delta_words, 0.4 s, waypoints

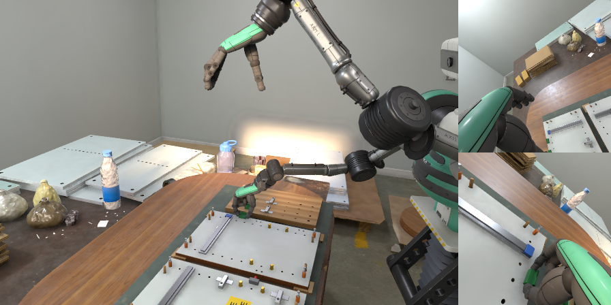R 68 657 1161, -2 100 -1, -93 -1 36, 12, tips 16 28 124, 16 67 125, 6 45 63, -10 43 56, -22 41 51. L 18 117 802, 0 100 0, 99 0 -16, 96, tips 15 12 123, 21 -106 124, 4 -106 125, -13 -107 122, -28 -104 102. Base. Camera 884, 1 33 94, 100 -2 0

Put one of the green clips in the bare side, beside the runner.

R right 0 open 2t500499500i500501500m500500500r500500500l501499500 L right 0 B500500500
